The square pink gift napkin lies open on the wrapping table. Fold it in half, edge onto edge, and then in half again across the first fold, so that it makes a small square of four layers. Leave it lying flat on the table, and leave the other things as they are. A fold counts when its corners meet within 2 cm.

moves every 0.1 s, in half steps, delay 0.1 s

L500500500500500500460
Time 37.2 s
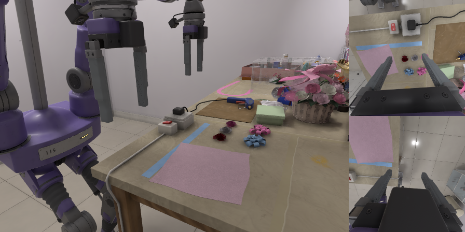C520 R478528338500600500449500414080e389462391 L516526431500600500551500586080e422456475

L500508487500514500460
L500520468500534500460
L499534448500556500460
L498546433500574500469
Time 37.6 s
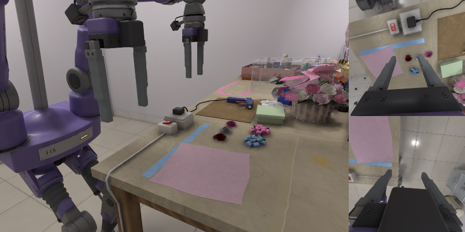C520 R478528338500600500449500414080e389462391 L516529427500600500566500575052e423456474

L500550424500582500500
L499552422500582500500
L498554425500584500500
L498554427500584500500
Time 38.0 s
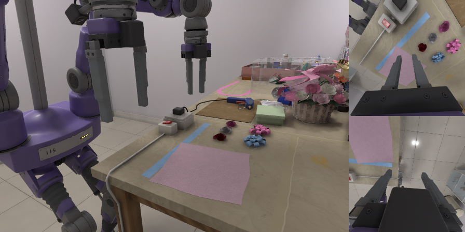C520 R478528338500600500449500414080e389462391 L515541410500600500597500523028e429460468

L499556429498584501500
L499558429498584501500
L500560432500584500500
L499564435500584500500
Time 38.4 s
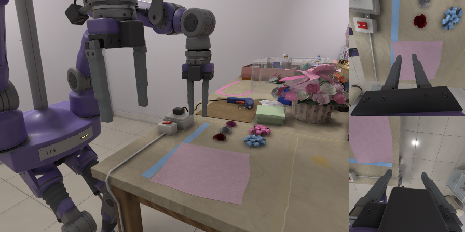C520 R478528338500600500449500414080e389462391 L515554394500600500591500459028e436466460

L499566441498580501500
L499564454498574501500
L500556468499562498500
L500546481499548498500
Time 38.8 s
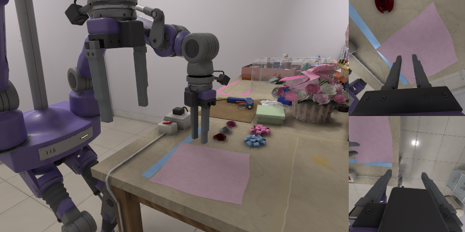C520 R478528338500600500449500414080e389462391 L515568383499600500553501415028e442474451

L499542492500530500500
L499544498
L500540500
L500532500
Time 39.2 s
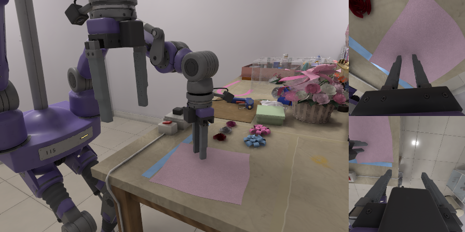C520 R478528338500600500449500414080e389462391 L515578381500600500537500407028e445478448

L500520500
L500510500
hold
hold
R508514510500478500460 L512510498500504500500
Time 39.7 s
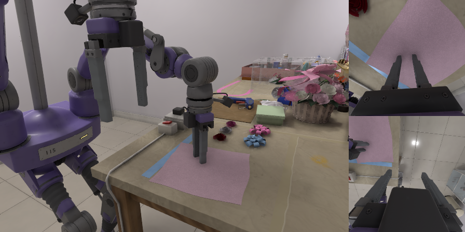C520 R478528338500600500449500414080e389462391 L515580381500600500537500407028e445479447

R513528521500452500460 L523510494500508500500
R518542530500432500460 L535510492500510500500
R522550535500418500460 L541510490500512500500
R523552537500412500473 L537510490500512500500
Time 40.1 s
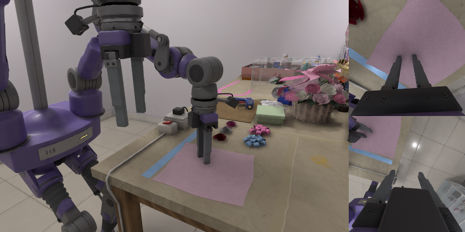C520 R480533342500600500479500402054e389462392 L519580380500600500532500405028e448482446

R520554535500410500500 L530508494500508500500
R520554535499410498500 L518492502500504500500
R520556535499410498500 L504474513
R518556534498410501500 L490460533499500498500
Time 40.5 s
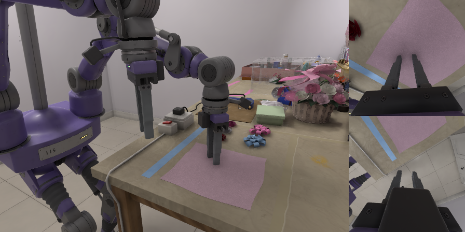C520 R485545350501600500545499411027e391463393 L525580379499600500526500403028e451486444

R517556530498412501500 L480456553
R516558528500412500500 L478468566
R515560527500412500500 L478482571498500501500
R511558521499416498500 L478492566
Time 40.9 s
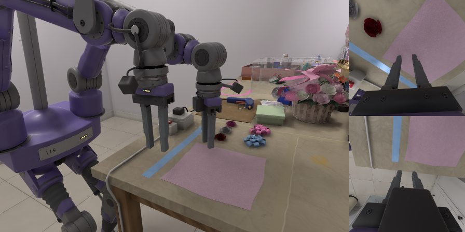C520 R489558357501600500592499460027e395465393 L521571389500600500526500403028e445475452

R507552515499426498500 L480498560
R505544509500440500500 L484506546500500500500
R503532503500456500500 L490512533
R501518502502476499500 L495510516
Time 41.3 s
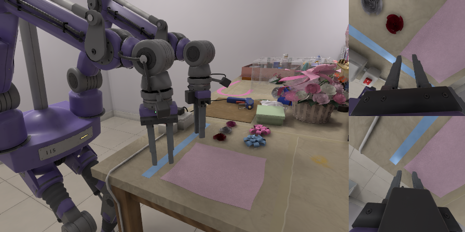C520 R490570360502600500599498515027e399468392 L517571402500600498526498403028e440468459

hold
R499500498500500500500
hold
hold
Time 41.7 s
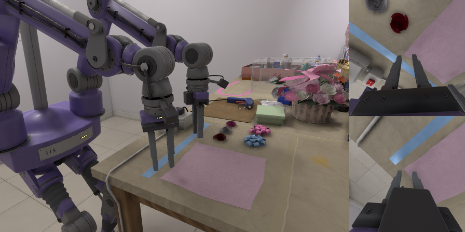C520 R491572360502600501597498526027e400469392 L516572404500600498525498403028e439467460

hold
R497522503 L496522501
R495542504 L495542504
R499542503 L499542503
R500530500 L500530500
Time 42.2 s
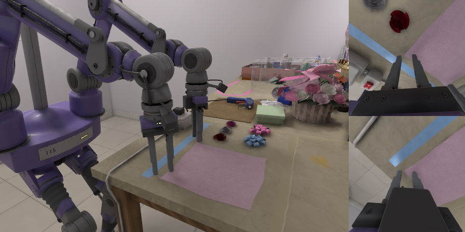C520 R490577361502600501597498525027e401470392 L516577405500600498525498403028e440469459

R498514501 L500516500
R498508501
L500506500
hold
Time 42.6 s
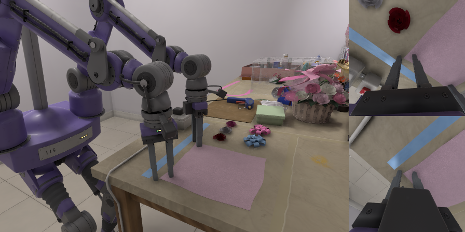C520 R490580361502600501597497525027e403471391 L516580405501600498526498403028e442470458

R500508500501500502472 L500506500500500500472
hold
hold
R499508498
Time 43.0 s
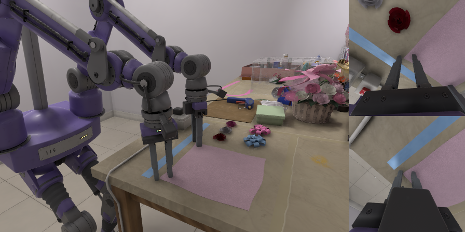C520 R490580361503600501597497525015e403471391 L515580405501600497526497403021e441469459

hold
R498508494
R499504496 L503504501503498501500
R497490499499508503500 L498488501503492501500
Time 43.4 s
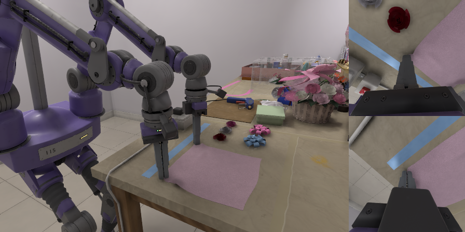C520 R490580361502600501597497525001e403471391 L515580405500600498526498403000e441469459

R493470504499520503500 L492468503502482499500
R487448511500540500500 L483448506502460499500
R480436515500558500500 L476438510500442500500
R475436519501566502500 L471436514501434502500
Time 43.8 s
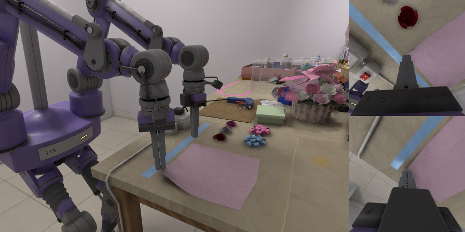C520 R488572363502600500600498503001e399468393 L513572406501600499547499412000e438467461

R471442520501568502500 L470440517503432501500
R468450519501560502500 L470450517503440501500
R472462516501548502500 L472462516501452502500
R484480508501528502500 L484480510500472500500
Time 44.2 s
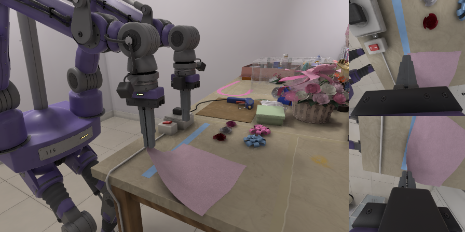C520 R481560367501600500590500457001e390461397 L506560409500600500582500443000e430460466

R494494502 L497494503500490500500
R500500500500502500500
hold
hold
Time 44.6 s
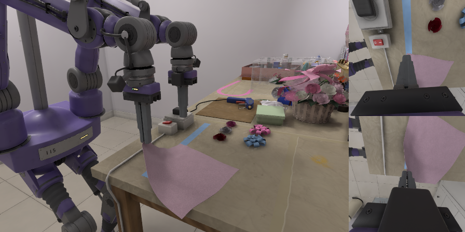C520 R480558368500600500586500449001e387460398 L505558410500600500587500450000e427459468

L507504477500524500528
L514510449500550500500
L521520425500570500500
L526526413500582500500
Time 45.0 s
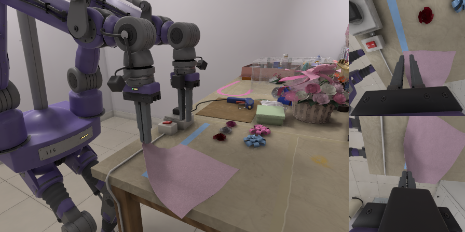C520 R480558368500600500586500449001e387460398 L507559403500600500571500430021e430461465

L526538413500588500500
L522548423500586500500
L514548449497570499500
L507544477497548499500
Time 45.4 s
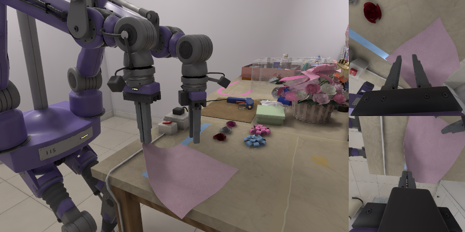C520 R480558368500600500586500449001e387460398 L512568385499600501515501401028e440471453

L501544491500524500500
L501542497
L502536499
L500528500
